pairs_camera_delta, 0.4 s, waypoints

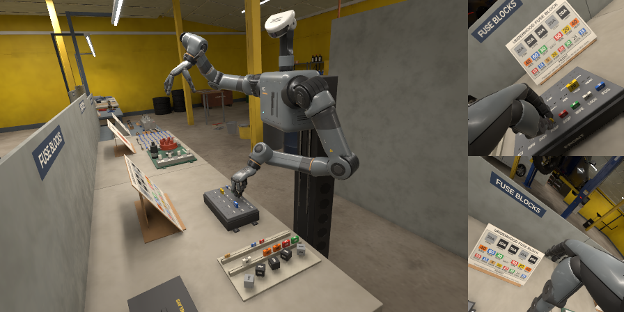R -246 -301 1129, 6 94 33, -96 15 -24, 96, tips 17 -13 122, 29 106 123, 6 107 125, -18 107 121. L 24 172 1126, -3 96 29, 89 -11 44, 0, tips 16 -40 123, 24 -55 125, 6 -55 124, -14 -42 56. Base. Camera 626, -6 -94 -33

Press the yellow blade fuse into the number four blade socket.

R: position x=+0 y=+0 z=+0 | L: position x=-2 y=+3 z=+2 rotation rx=+0.0 ry=+0.0 rz=+0.0 thumb thumb_x=+12 thumb_y=-45 thumb_z=-31 index index_x=-2 index_y=+26 index_z=-14 middle middle_x=+0 middle_y=+23 middle_z=-15 ring ring_x=+0 ring_y=-1 ring_z=+0
